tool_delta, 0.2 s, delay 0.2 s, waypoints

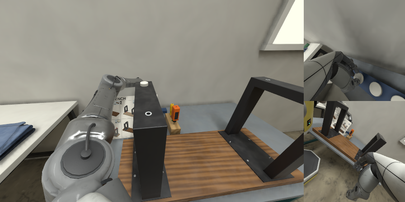R 522 251 -212, 0 100 0, -15 0 99, 68, tips 12 8 134, 24 93 135, 7 93 135, -12 94 131. L -140 528 793, 3 100 -8, 90 -6 -43, 14, tips 16 -36 133, 27 -65 134, 8 -66 134, -11 -45 62. Base. Head 45 30. Camera 1262, 0 50 87, 100 0 0

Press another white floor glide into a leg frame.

R500500500500500500501t500501500i500499500m500501500r500500500 L499500490501500500486t504464483i496518493m499517492r500500500 B500500500
